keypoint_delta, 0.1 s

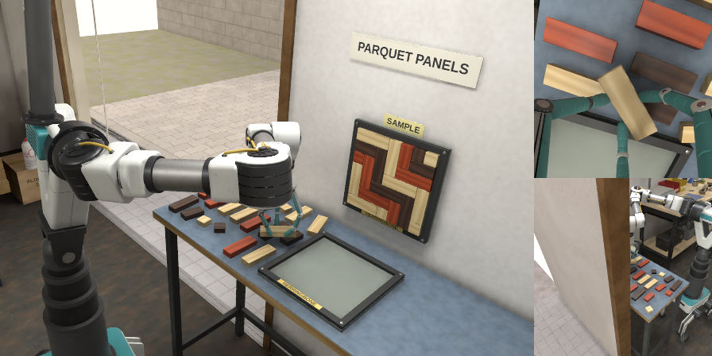R 69 737 1105, 0 100 0, 83 0 55, 42, tips 0 -26 199, 27 15 200, -23 13 199. Base. Camera 797, 2 46 89, 100 -5 0

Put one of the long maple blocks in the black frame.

R569500489507501524494500479t500503499i492495498m504500499 B500500500
